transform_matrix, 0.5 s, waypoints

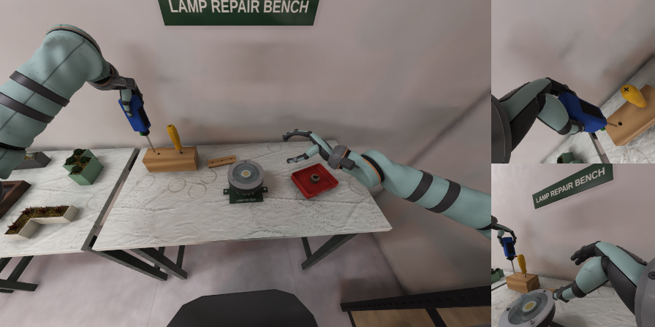R 502 -164 199, 17 88 -44, 93 0 36, 63, tips 13 2 105, 18 77 105, 3 77 105. L 641 287 261, 3 9 -100, -100 -1 -3, 35, tips 4 -13 104, 20 -59 106, 5 -62 106. Base. Head -4 40. Camera 150 -7 536, 67 -6 -74, -8 -100 1
right matrix: -0.314 0.934 0.170 0.502 0.472 -0.002 0.882 -0.164 0.824 0.357 -0.440 0.199; gripper: 0.063; thumb: 0.013 0.002 0.105; index: 0.018 0.077 0.105; middle: 0.003 0.077 0.105
left matrix: 0.012 -0.999 0.031 0.641 -0.996 -0.009 0.089 0.287 -0.089 -0.032 -0.996 0.261; gripper: 0.035; thumb: 0.004 -0.013 0.104; index: 0.020 -0.059 0.106; middle: 0.005 -0.062 0.106
base: 0.000 0.000 0.000
head: -0.077 0.700

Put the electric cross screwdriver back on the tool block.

right matrix: -0.314 0.934 0.170 0.502 0.471 -0.002 0.882 -0.164 0.824 0.357 -0.439 0.199; thumb: 0.013 0.001 0.105; index: 0.018 0.078 0.105
left matrix: 0.013 -0.999 0.030 0.644 -0.996 -0.011 0.089 0.275 -0.089 -0.031 -0.996 0.256; gripper: 0.020; thumb: 0.014 -0.049 0.093; index: 0.017 -0.037 0.097; middle: 0.004 -0.049 0.101
head: -0.075 0.699
